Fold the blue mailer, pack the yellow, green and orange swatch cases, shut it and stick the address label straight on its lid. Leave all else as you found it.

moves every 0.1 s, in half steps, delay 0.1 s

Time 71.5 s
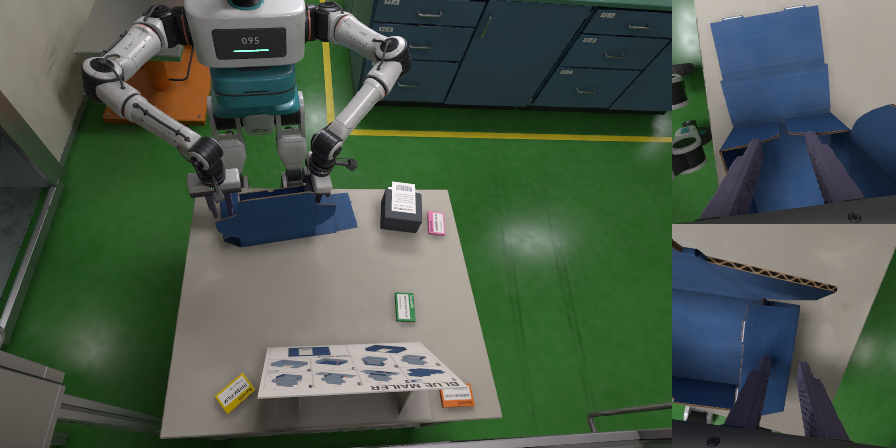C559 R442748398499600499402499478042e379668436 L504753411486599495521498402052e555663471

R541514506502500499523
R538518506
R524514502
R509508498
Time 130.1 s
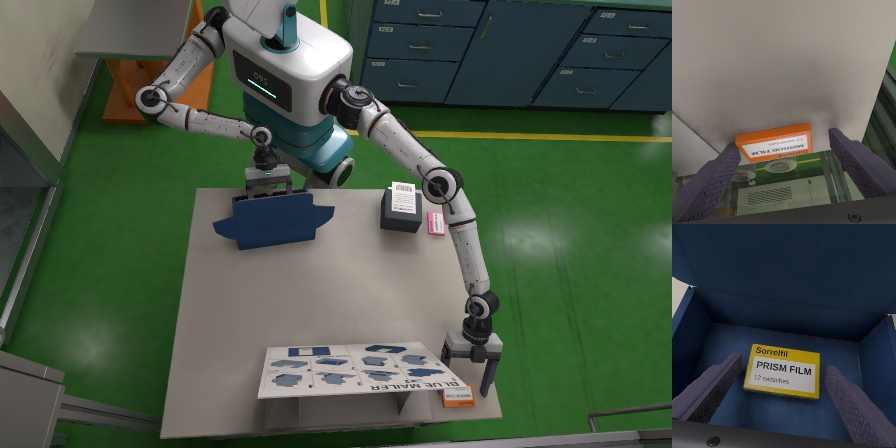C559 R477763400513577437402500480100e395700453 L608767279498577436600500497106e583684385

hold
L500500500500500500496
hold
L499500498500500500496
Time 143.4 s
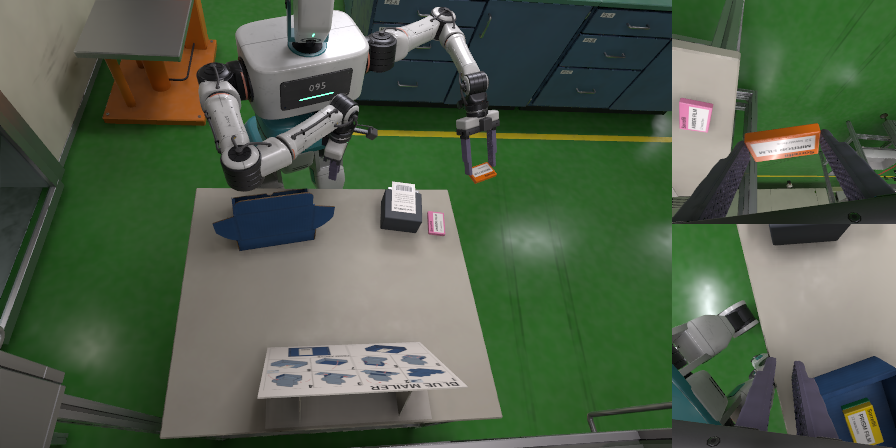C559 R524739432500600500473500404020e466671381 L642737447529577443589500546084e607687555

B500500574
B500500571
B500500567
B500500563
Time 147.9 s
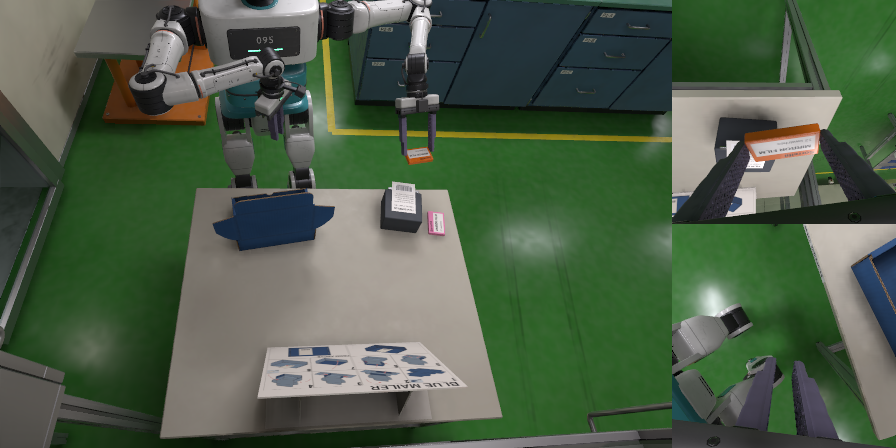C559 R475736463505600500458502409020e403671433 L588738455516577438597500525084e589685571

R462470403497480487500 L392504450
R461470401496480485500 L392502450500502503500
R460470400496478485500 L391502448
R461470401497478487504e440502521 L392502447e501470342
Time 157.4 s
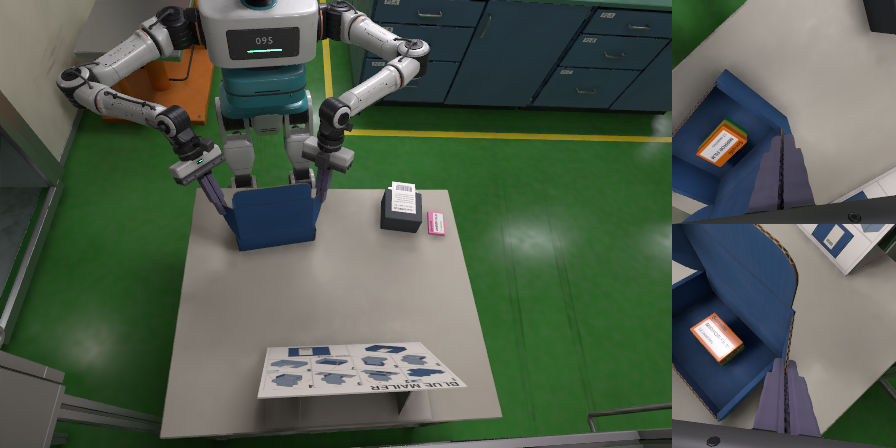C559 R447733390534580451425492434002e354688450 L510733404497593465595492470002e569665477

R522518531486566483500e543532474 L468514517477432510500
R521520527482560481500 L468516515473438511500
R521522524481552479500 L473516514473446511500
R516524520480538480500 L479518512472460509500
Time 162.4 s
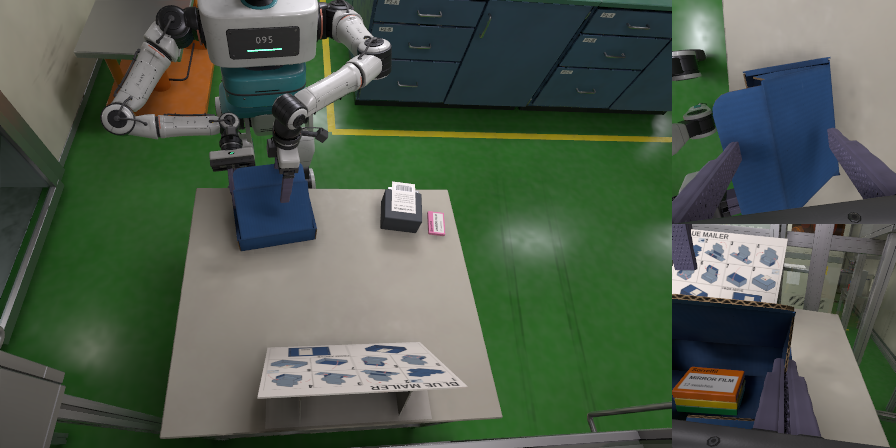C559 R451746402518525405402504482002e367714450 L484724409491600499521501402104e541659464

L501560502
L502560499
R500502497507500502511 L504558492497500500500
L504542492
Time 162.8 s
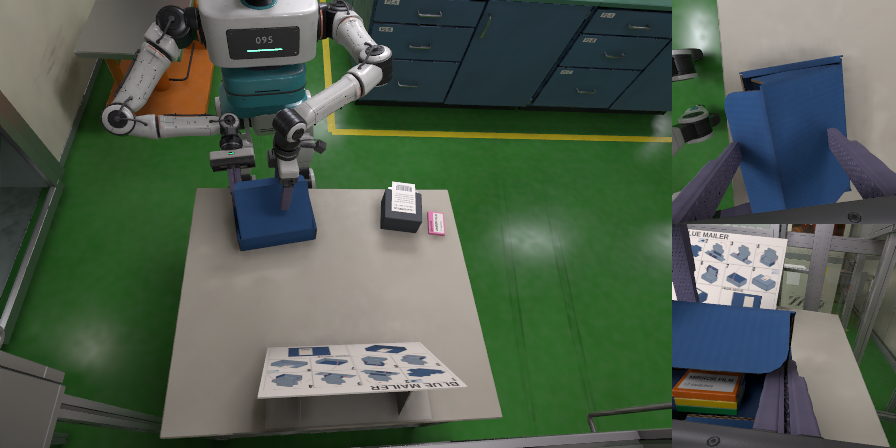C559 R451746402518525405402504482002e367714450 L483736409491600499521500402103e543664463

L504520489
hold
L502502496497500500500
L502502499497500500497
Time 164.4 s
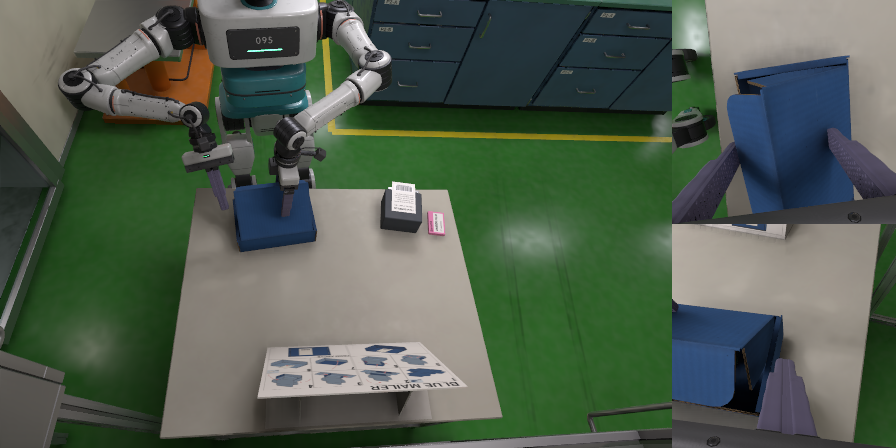C559 R444744398526584452404515475000e355687449 L484741408491600497520499402104e543666463

R524518489566492507500
R521514491555494505500
R510506497528496501500
R500502500507500499500
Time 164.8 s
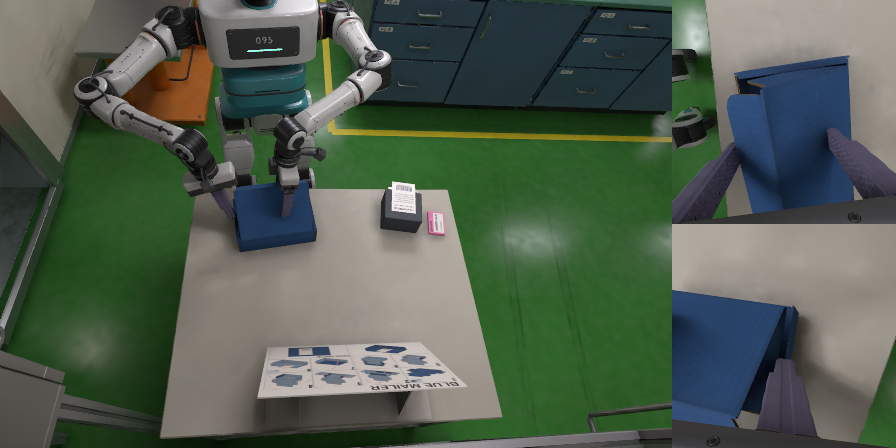C559 R448747395524597492405522478000e368686441 L484741408491600497520499402104e543666463

hold
hold
R500502500
hold
hold
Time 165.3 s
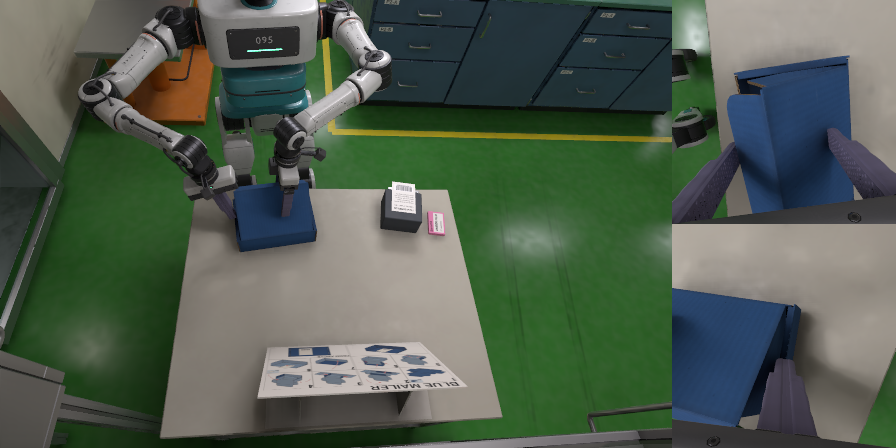C559 R448747396524597495405523478000e369686440 L484741408491600497520499402104e543666463

R499502498
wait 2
R502510499
R503520498
R502524496
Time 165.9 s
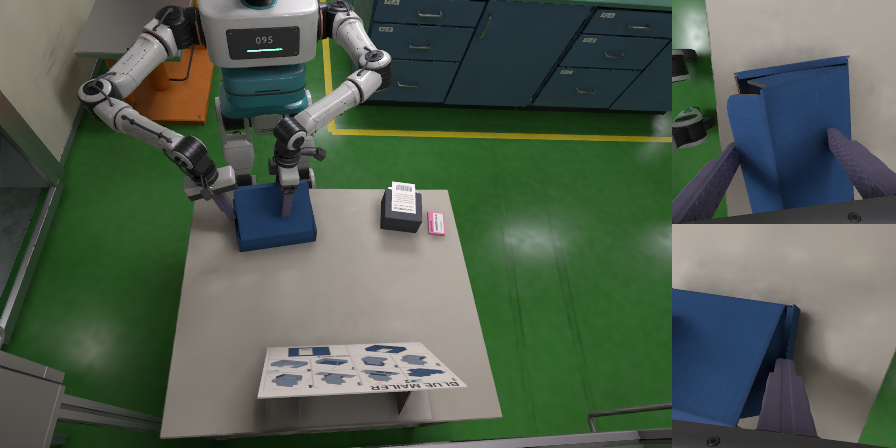C559 R448749395524597495405523479000e370688440 L484741408491600497520499402104e543666463

R500522497500502500500
R500522500
R500522500 L502504499
R500524500 L503510490
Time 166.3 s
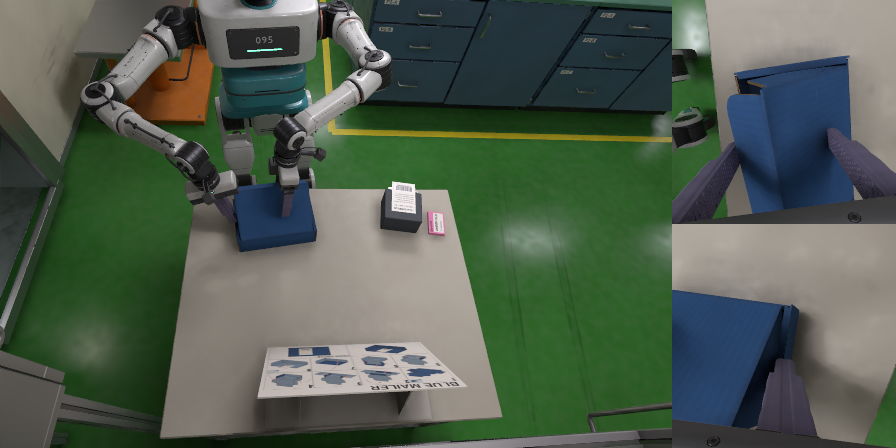C559 R448752395525597494405523479000e370689440 L484741408491600497520499402104e543666463

L506520482
L506528482496500498500
L505532486490500497500
L502532493488500497500
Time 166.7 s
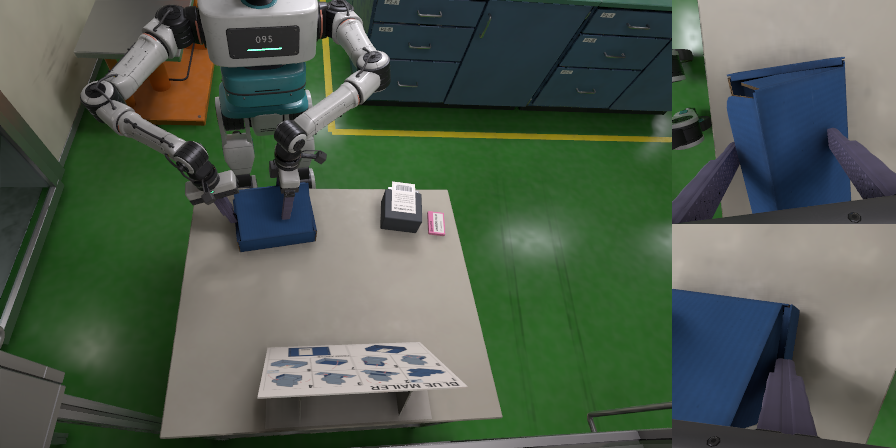C559 R449752395525597494405523479000e370689440 L484744406492599493520495402104e543667462

L502530496485500497500
L502526499485500497500
L500522500489500499500
L500518500
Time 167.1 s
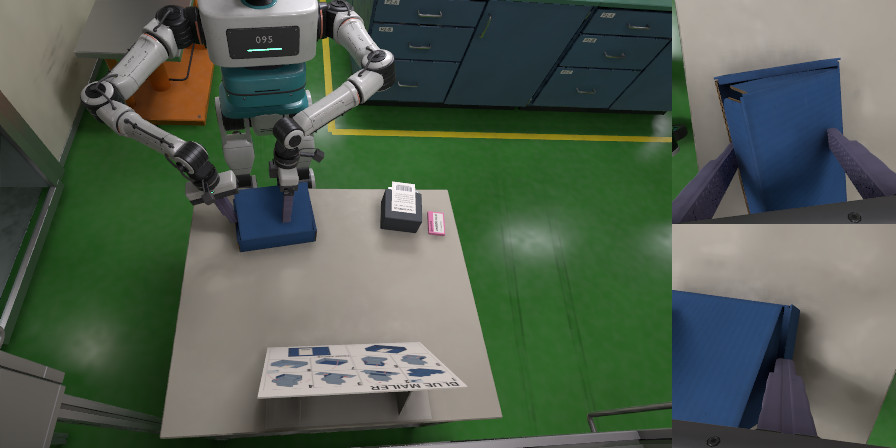C559 R449752395525597494405524479000e370689440 L485748405495598480520481404104e546666464

R499518498 L502514499506502501500
R497484500500500497500 L502514499508502501500
R498446501501500489500e476476508
R497414502502498473500 Le496502498
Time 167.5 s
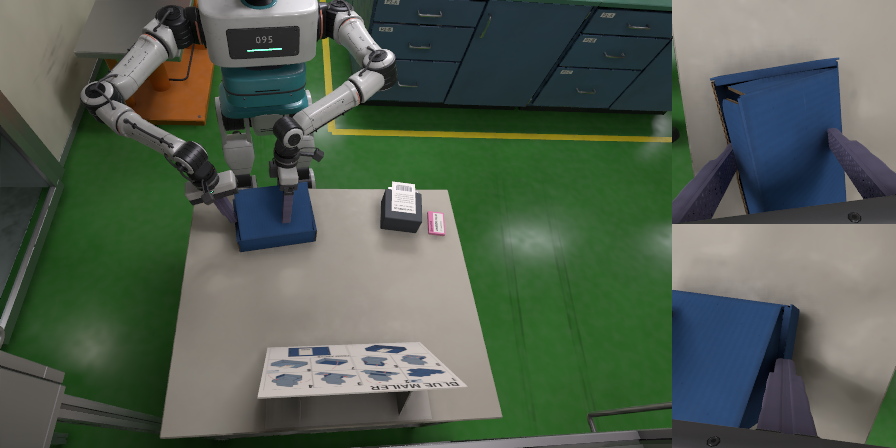C559 R448751395526596495405524479000e369689441 L485749405495598479519480404104e546667464

R498410507502498460500 L499508506
R520428510506498452500
R550454515509496450500
R572486517507498464500
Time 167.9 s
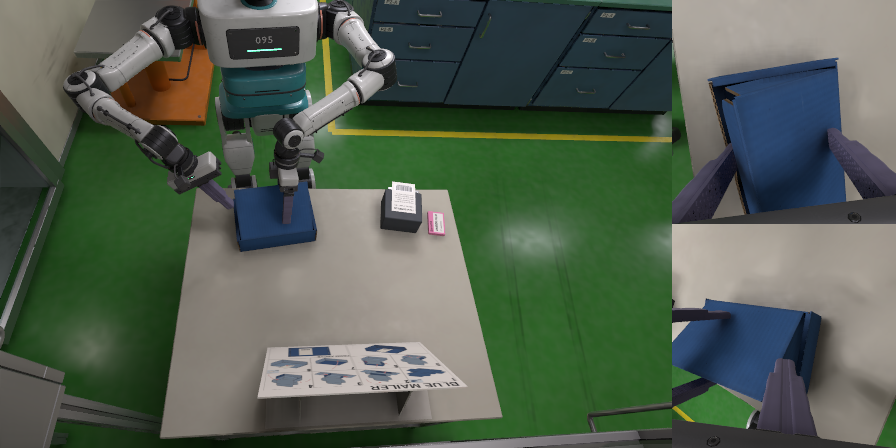C559 R450733397551586497416550479000e359686446 L485749405495598480519481404104e546666464

R574514520502500483500
R549528520501500494500
R514532517 L500508503506500501500
R497534515 L500508503510500503500
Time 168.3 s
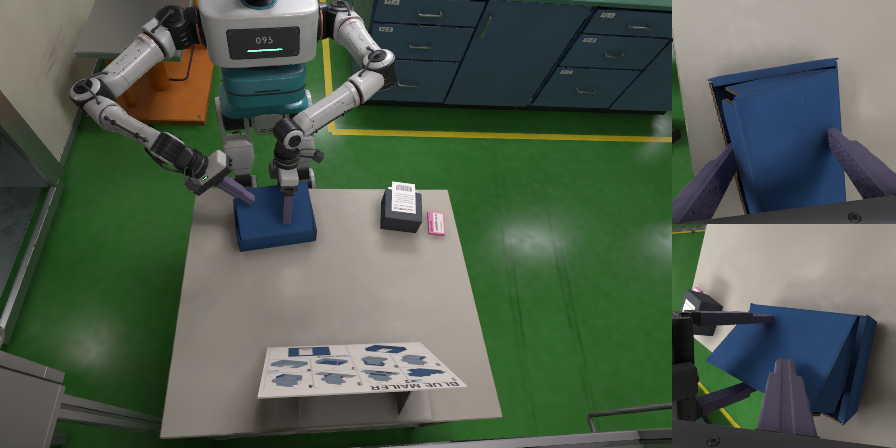C559 R464733401565576500426564480000e360692446 L485749405495598480519481404104e546666464

R495538517 L498508501514500505500
R495538514 L499508498517500505500
R496534511 L499506498515500503500
R495522507 L500506500
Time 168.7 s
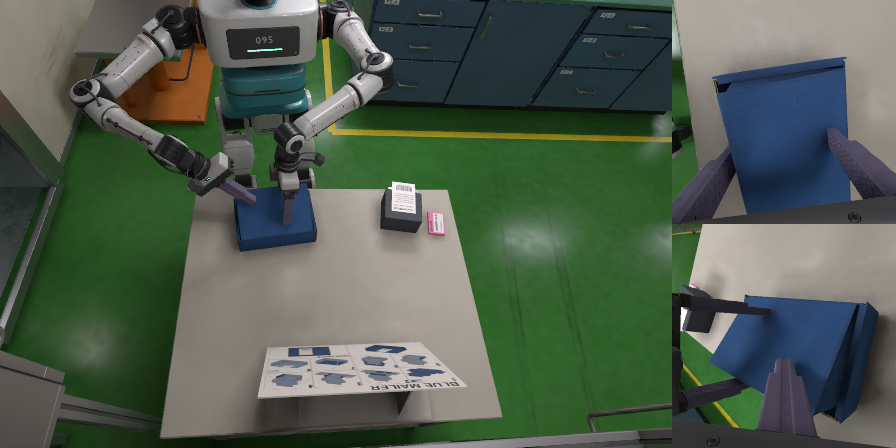C559 R463739404566575500426565480000e358694448 L485750405493599487520488403103e544668463

L499504498506500501500
hold
hold
L500494503498500501500
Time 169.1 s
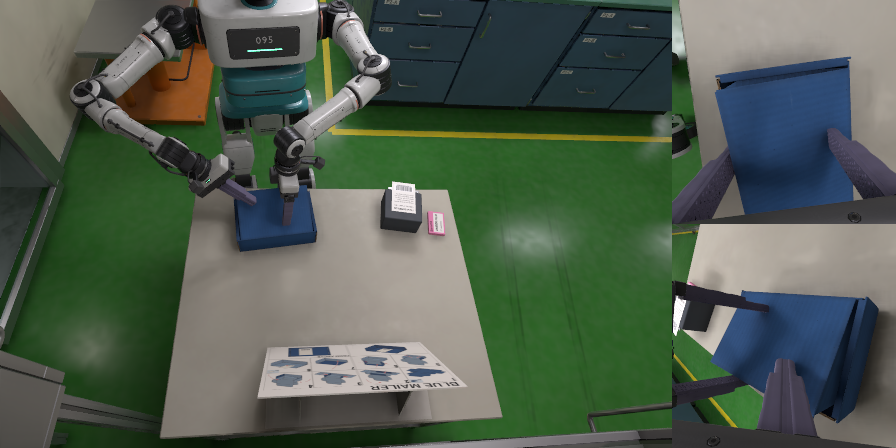C559 R463741404566575499427565480000e358695449 L485750405493599491519492402103e543669462

R497508502 L497480510493500501497
R497516505 L496454518492498499500
R496524508 L500434526493498501460
R496528508 L517432525495500507460
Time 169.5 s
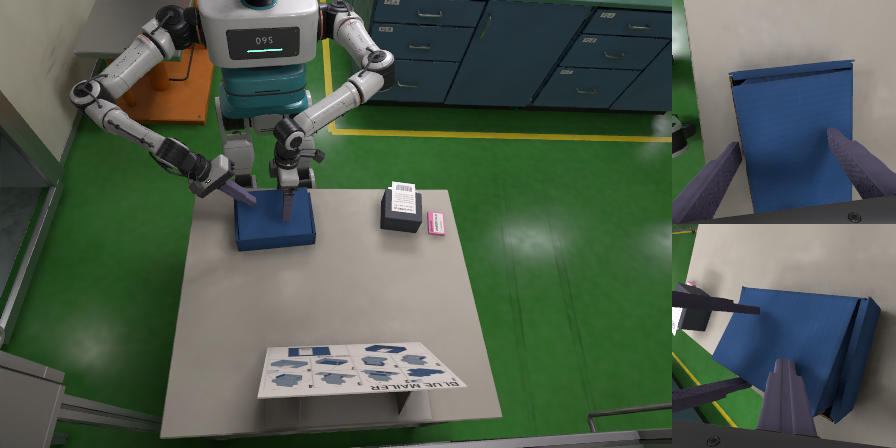C559 R463743405566575500426565480000e357696449 L484743408494599485520487403103e547663465

R496530508 L532440521497500510460
R497530505 L524466512
R497528505 L508490504
R497528505
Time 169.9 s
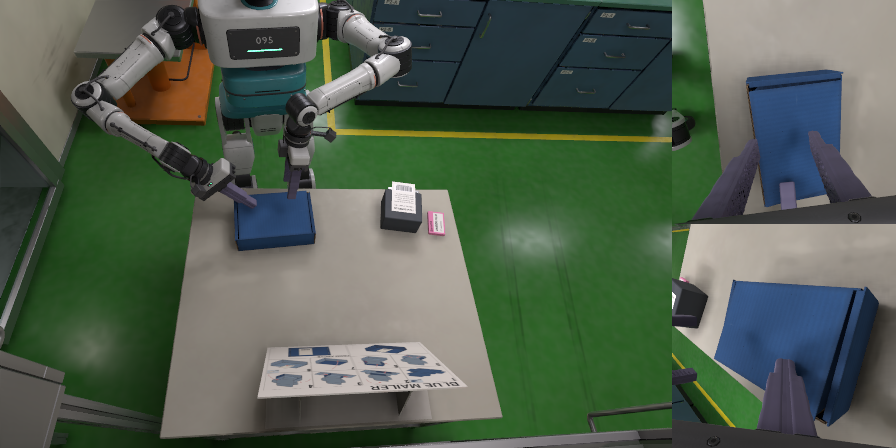C559 R463748406566575500426564480000e357698450 L489733412489598483521485403059e555659469

R498526504
R500516503
hold
R498514504
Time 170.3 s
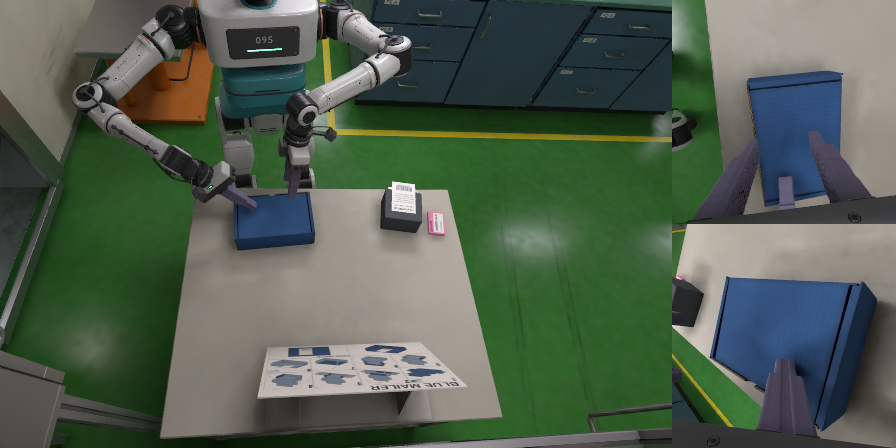C559 R462751407566575500427565480000e357699451 L489733412489598483521486403059e555659469

L499500498
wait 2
L550512502488506504492
L599522504476514508483
L619528506469518512500
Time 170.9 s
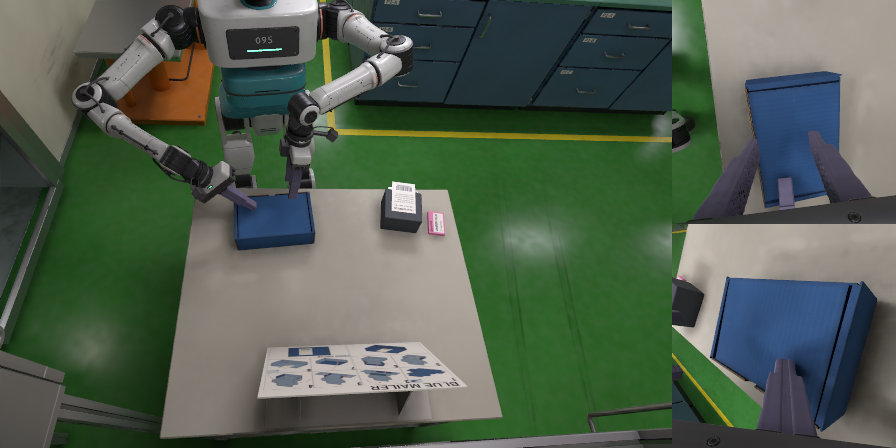C559 R462751407567574500427565480000e357699451 L493734412488597480519482403059e560660472

L605528504467518510500
L561518503479512506500e562544563
L520506500e524552521
Le507558499
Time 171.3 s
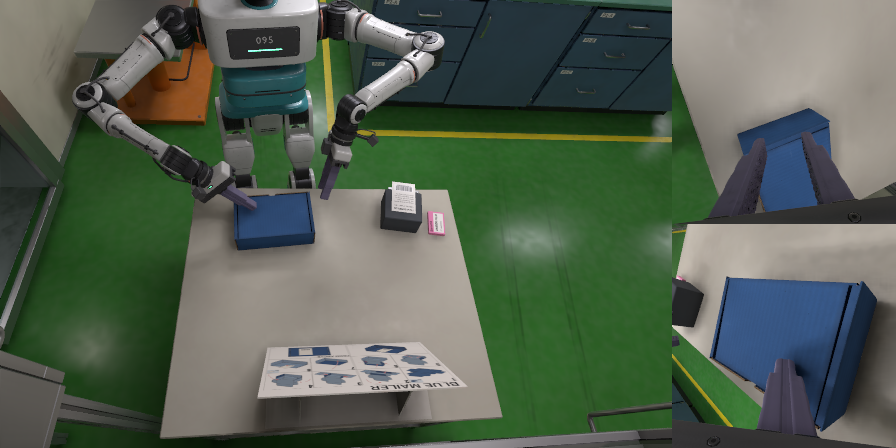C559 R462751407566575499427565480000e356700451 L514739413478590462510463408042e583669490

Le501558494
Re502508499 Le498556497
Le495558497
Le492556496
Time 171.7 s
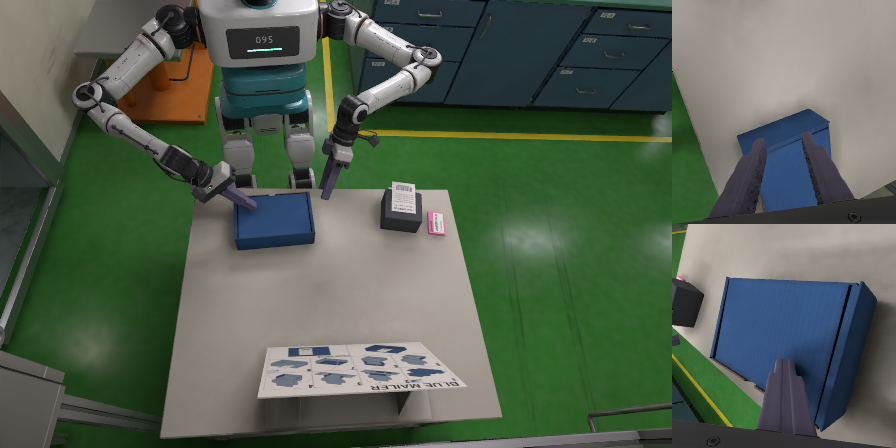C559 R462751407566575499427565480000e357699451 L514739413478590462510463407042e583685490

Le490556497
Le485560497
Le482560496
Le479558496
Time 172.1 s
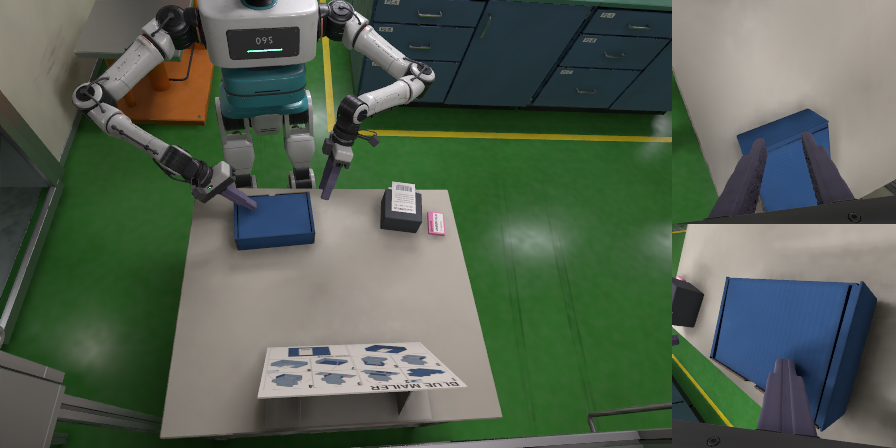C559 R462751407566575499427565480000e357699451 L514739413478590462509463407042e580698490

Le473560495
Le468560495
Le465558494
Le461556495
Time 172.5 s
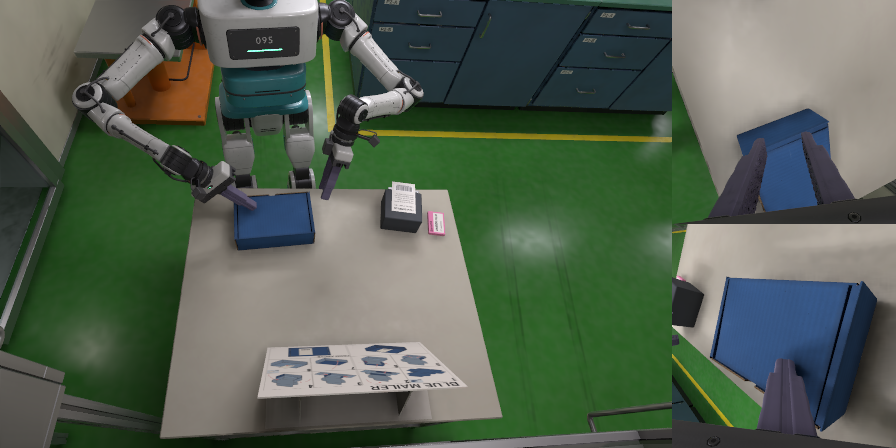C559 R462751407566575499427565480000e357700451 L514739413477590462510463407042e574712489

Le455556495
Le451554493
R498498501499494506500 L527504502491504502496e481550525
R498470497495486507500 L575510508477512506500e539540586
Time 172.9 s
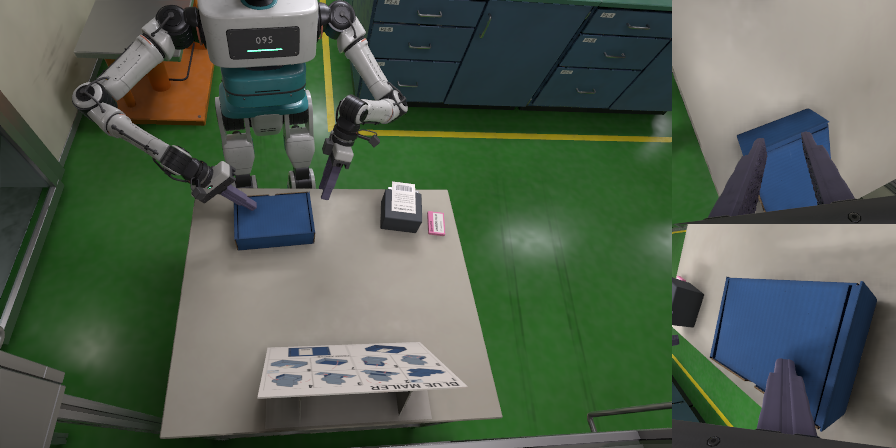C559 R462751407566575499427565480000e357700451 L514739413477590462510463407042e566721488

R496456488486476508500 L606510516465518510500e572526631
R495462481476464511500e523472477 L611504522461520512500e567514648
R492480476473456514500 L608502527463520511500e549504644
R490492475471454515500 L607500533463520511500e530500632
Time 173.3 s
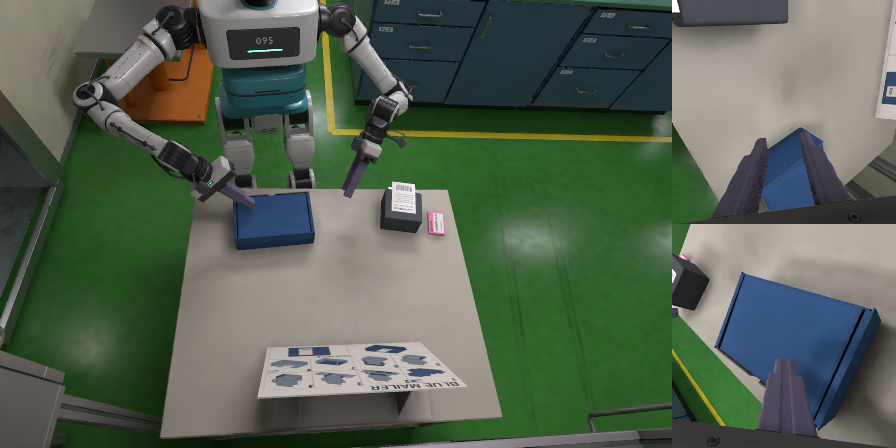C559 R461745405561579503428557460000e360695447 L534741416466577446502443418038e578728513

R492496476471456515500 L608500537463520511500e509504615
R492496476471456515500 L607502543463520508500e491514589
R490498475471454515500 L604504548463520508500e480522559
R490498475473454514500 L602508552467518510500e479522534
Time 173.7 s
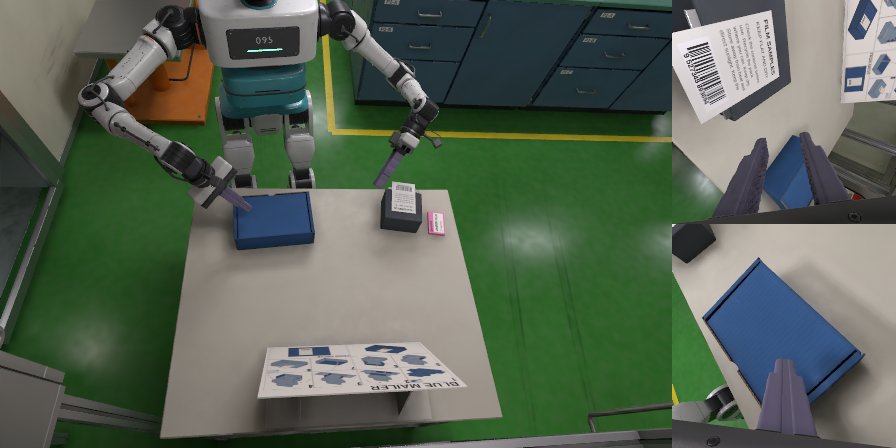C559 R459743399550587505443537427000e367692442 L558740424451556434497422437038e580729539

R492498476473454514500 L598514558469518509500e483516514
R492498476471454515500 L595518563469518509500e492508496
R490498475471456515500 L582522556469518509500
R490498475471456515500 L561524539472518509500
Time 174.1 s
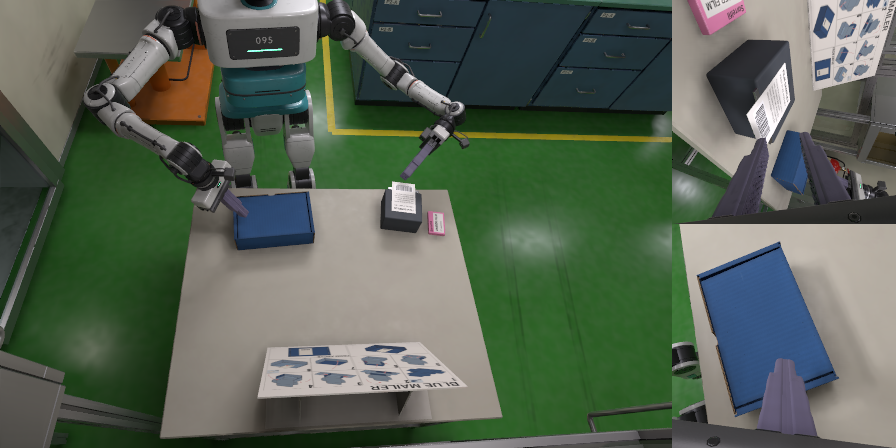C559 R457743393537593500475510404000e373688439 L584743439437531429497407463038e578732542

R490498475471454515500 L536520520479514506500
R490498475470454513500 L511510507
R492498483477466510500
R497498492491484505500
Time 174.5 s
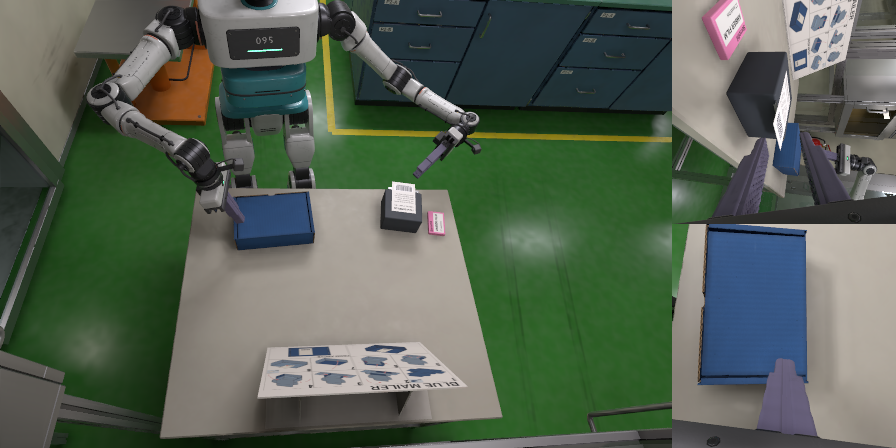C559 R455742388528595491509488401000e375686438 L591746443430519431498403475038e579731536

hold
L500502500
hold
hold
L485504484
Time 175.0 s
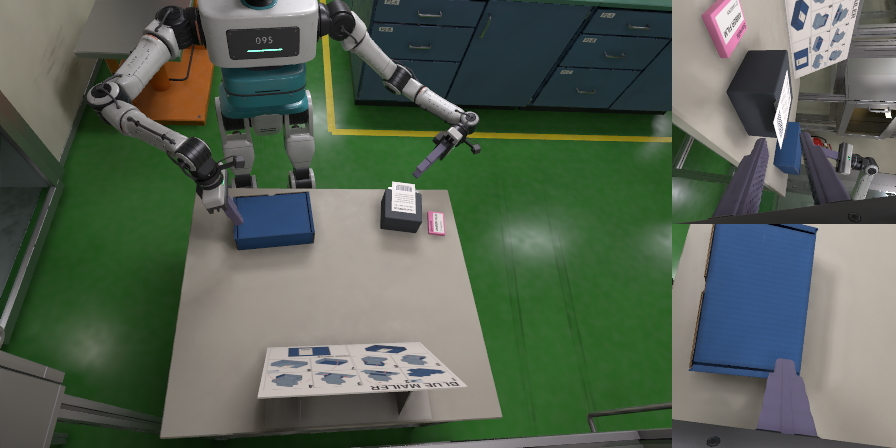C559 R454742387528596490513486402000e376686438 L591746443430520431497403474038e579731536

L471508469
L466510466
L467510467
L471508472
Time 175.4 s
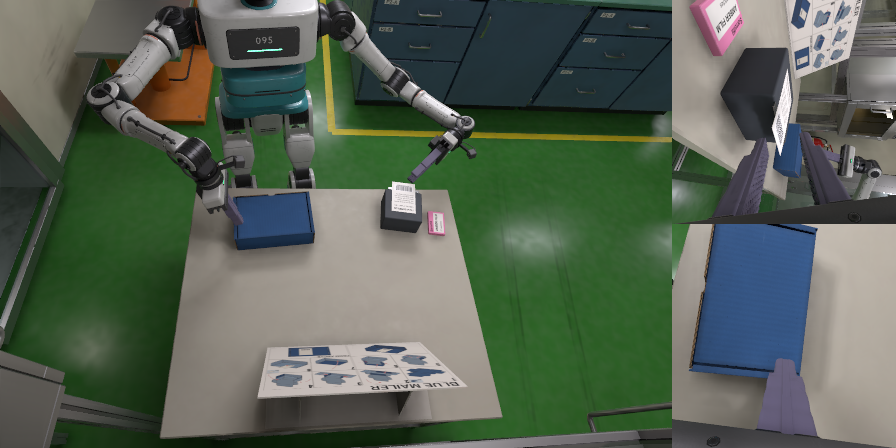C559 R455742387528596490513486402000e376686438 L585748438430520431497403474038e577733535

L476508479
L487504487
hold
hold
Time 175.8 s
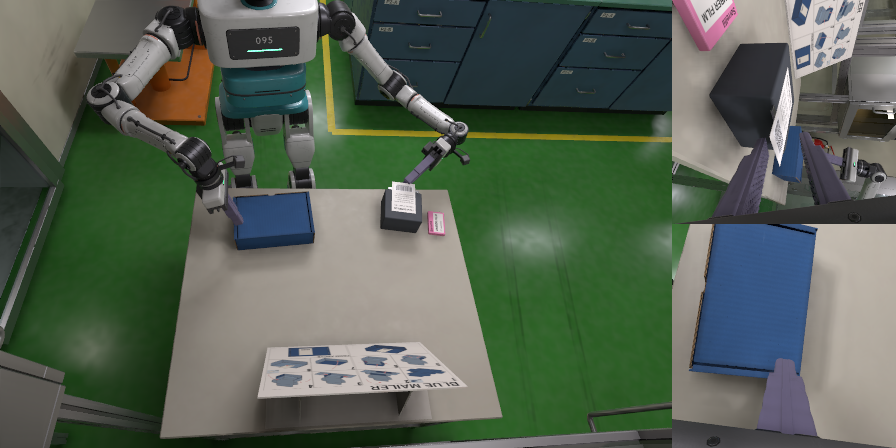C559 R455742387528596490513486402000e376686438 L580749433430520431497403474038e575735533

L498500501500500500461
hold
L500500500
hold
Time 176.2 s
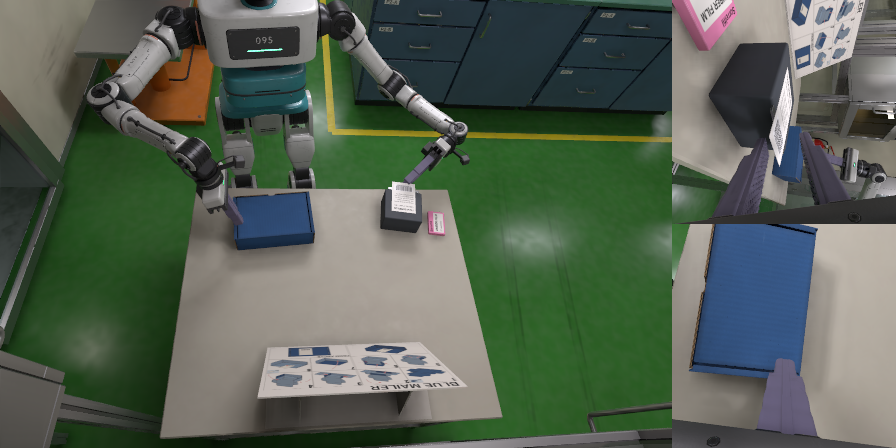C559 R455742387528596490513486402000e376686438 L580749433430520431497403474037e575735533

hold
hold
hold
hold
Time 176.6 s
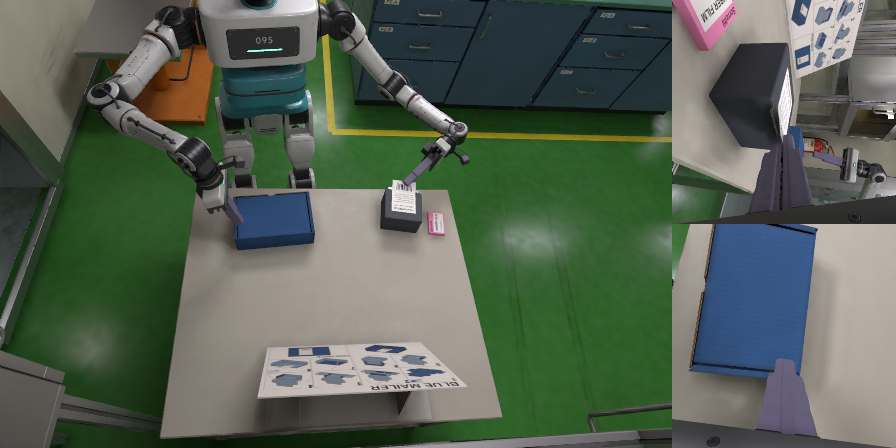C559 R455742387528596490513486402000e376686438 L580749433430520431497403474000e575735533

L501458512
L495420519
L463430511500498500500
L425460492498494501500e470528533
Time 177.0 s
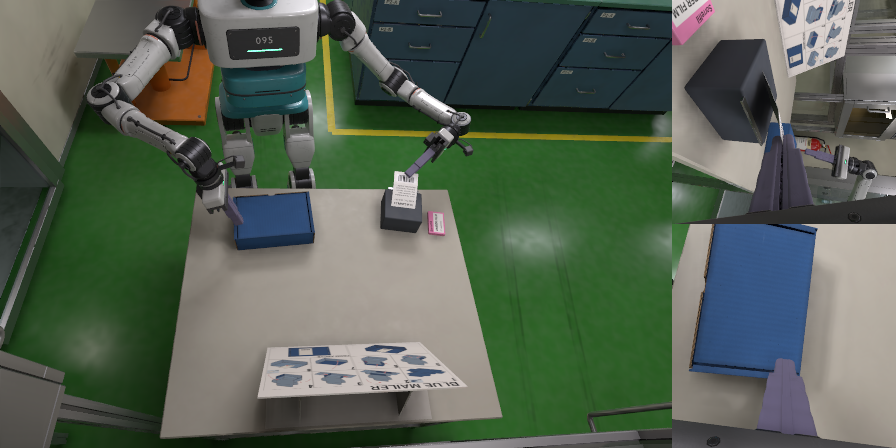C559 R455742387528596490513486402000e376686438 L579738435431521431497403474000e576734537

L406484480498492501500e457538526
L403494474498494501500e456534519
L402498472501494502500e460530514
L404500471500492500500
